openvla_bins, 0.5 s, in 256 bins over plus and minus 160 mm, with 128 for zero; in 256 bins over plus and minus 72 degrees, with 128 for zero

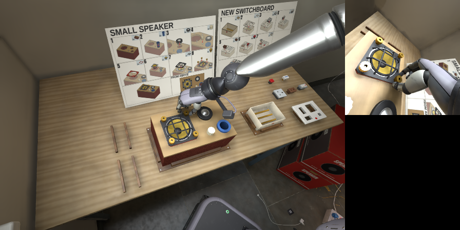R 45 -9 585, -9 52 85, -99 -13 -3, 10, tips 13 23 105, 12 56 105, 5 36 61, -8 34 55. Base. Camera 630, 9 -52 -85

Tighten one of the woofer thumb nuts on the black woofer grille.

128 128 128 128 128 128 0 128 133 128 129 122 128 128 128 128 128 128 128 128 128 128
